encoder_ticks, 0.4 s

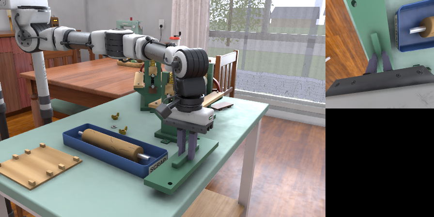R joints 2 89 92 45 -91 -88 60, 871 -286 901, 0 0 -100, -96 29 0, 15. Torso joints 658. Base. Camera 965 -887 1229, -24 91 -33, 97 26 1
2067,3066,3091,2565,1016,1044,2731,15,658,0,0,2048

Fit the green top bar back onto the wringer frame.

2032,3150,3071,2559,970,970,2769,0,657,0,0,2048
